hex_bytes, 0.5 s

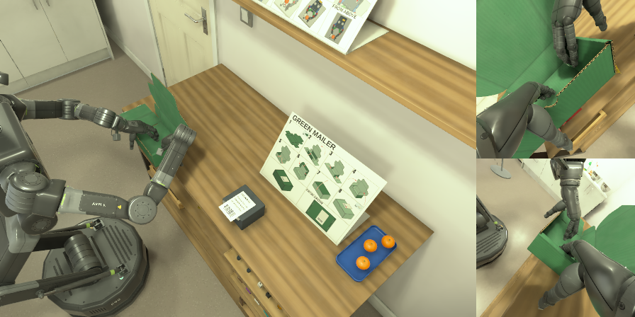R -282 1070 887, 0 100 0, -69 0 73, 96, tips 15 -12 123, 21 106 124, 3 103 126, -13 107 121, -28 105 102. L -426 1098 987, 4 100 2, -91 5 -41, 96, tips 15 12 123, 21 -104 125, 4 -106 125, -12 -106 121, -28 -103 103. Base. Camera 1932, 0 78 63, 100 0 0

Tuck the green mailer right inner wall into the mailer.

7F680F80F7F78017FB00080080080080080080080A81C7FF800800800800800800800800800800800800000800800800800800800800800800800800800800800800800800800
